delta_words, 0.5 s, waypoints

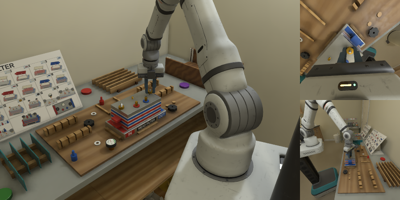R 8 559 1044, 0 100 0, 100 0 10, 21. Base. Camera 703, 1 50 86, 100 -1 0

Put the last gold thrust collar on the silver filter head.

R down 9 close 21 B500500500
